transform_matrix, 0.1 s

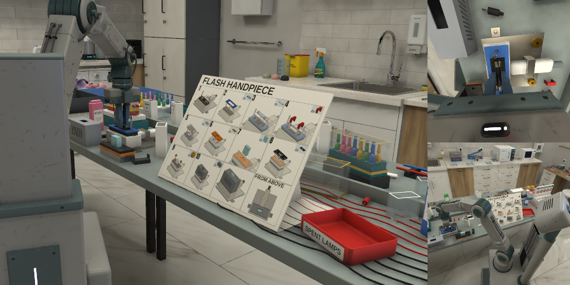R 524 -254 75, 0 1 -100, 35 -94 -1, 11. Base. Camera -893 -50 384, 91 -34 -25, -34 -94 2
matrix: 0.937 0.350 -0.002 0.524 0.350 -0.937 0.005 -0.254 0.000 -0.005 -1.000 0.075; gripper: 0.011
base: 0.000 0.000 0.000

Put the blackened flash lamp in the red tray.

matrix: 0.937 0.350 -0.002 0.524 0.350 -0.937 0.005 -0.254 0.000 -0.006 -1.000 0.089; gripper: 0.008
